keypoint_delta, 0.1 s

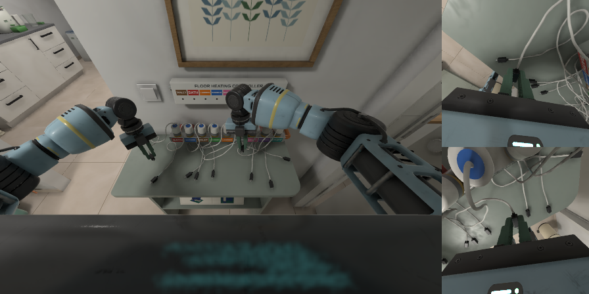R 92 476 400, 15 97 -19, 96 -19 -22, 13. L -292 493 363, 17 96 -20, 78 0 62, 13. Base. Head 0 51. Camera 606, 0 77 63, 100 0 0

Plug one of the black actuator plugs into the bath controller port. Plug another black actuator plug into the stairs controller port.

R520483511493497497463503489 L521480507500500512529500518 B500500500 E500499
